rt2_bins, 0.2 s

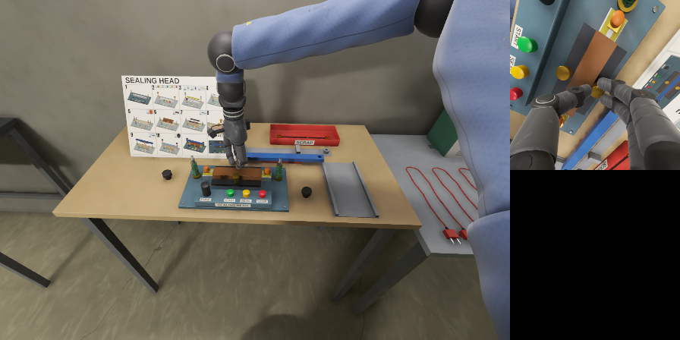R 719 13 62, -1 0 -100, 93 36 -1, 10, tips 0 -17 176, 15 13 177, -15 19 177. Base. Head -4 43. Camera 139 -9 572, 72 -5 -69, -7 -100 0

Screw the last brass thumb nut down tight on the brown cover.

0 129 129 129 128 127 134 255 128 116 134 128 136 132 128 136 132 128 128 128 128 128
